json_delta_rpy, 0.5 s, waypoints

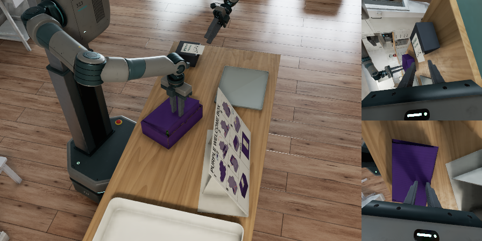R 631 -93 125, -1 0 -100, 99 -11 -1, 27. L 469 452 104, -4 -89 -45, 3 45 -89, 42. Base. Camera 1326 -1055 1345, -39 55 -73, 84 54 -4

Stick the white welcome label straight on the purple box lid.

{"right": {"position": {"x": 2.6, "y": 1.6, "z": -33.9}, "rotation": {"roll": 0.2, "pitch": -0.4, "yaw": -0.4}}, "left": {"position": {"x": -0.4, "y": -0.6, "z": 0.5}, "rotation": {"roll": -0.1, "pitch": 0.0, "yaw": 0.0}}, "base": {"forward": -0.2, "left": 0.0, "turn_left": 0.0}}
